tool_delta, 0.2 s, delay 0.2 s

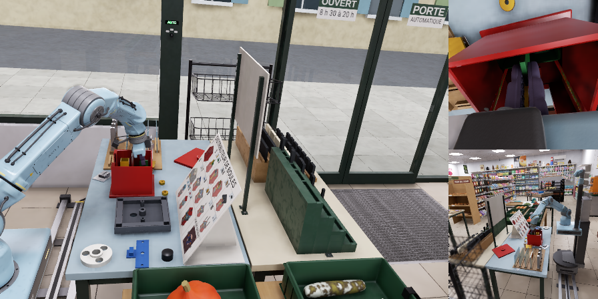R -254 709 1373, 21 98 3, 17 -1 -99, 6. Base. Camera 1625, 4 42 91, 100 -9 0

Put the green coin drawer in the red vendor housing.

R500499496500500500514 B500500500
